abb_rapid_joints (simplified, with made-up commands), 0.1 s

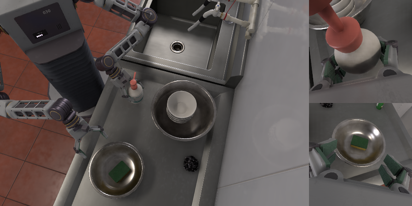R joints 63 23 -56 89 -143 73 36, 756 -30 169, 67 21 -71, 30 -96 0, 112. L joints 39 51 -52 127 -165 101 82, 564 263 86, 62 36 -69, 50 -87 -1, 81. Torso joints 256. Camera 1101 89 1226, -35 19 -92, 48 88 0
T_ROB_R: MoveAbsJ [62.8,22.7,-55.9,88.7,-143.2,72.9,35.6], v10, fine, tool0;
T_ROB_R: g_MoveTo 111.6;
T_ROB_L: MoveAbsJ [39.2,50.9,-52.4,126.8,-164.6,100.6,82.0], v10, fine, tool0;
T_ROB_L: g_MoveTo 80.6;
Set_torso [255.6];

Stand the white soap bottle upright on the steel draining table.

T_ROB_R: MoveAbsJ [62.8,22.7,-55.9,88.8,-143.2,73.0,35.6], v10, fine, tool0;
T_ROB_L: MoveAbsJ [43.7,51.2,-60.4,124.4,-163.9,97.7,86.6], v400, fine, tool0;
T_ROB_L: g_MoveTo 73.0;
